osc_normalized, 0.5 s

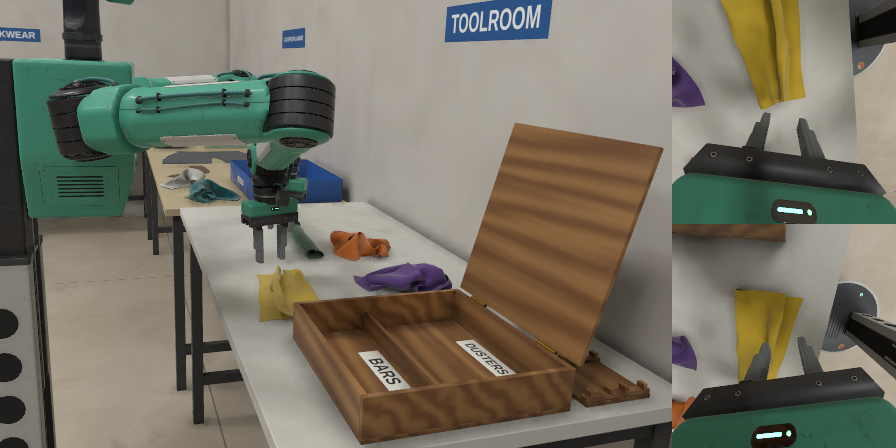R 418 -137 977, 3 1 -100, -96 -29 -3, 40. L 484 85 985, -4 2 -100, -89 45 4, 40. Base. Camera 175 -1433 1378, 28 93 -24, 96 -28 4

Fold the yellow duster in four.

[-0.010, -0.144, -0.062, -0.016, 0.031, 0.377, 0.27, -0.078, -0.014, -0.057, -0.026, -0.018, -0.506, 0.27, 0.000, 0.000, 0.000]
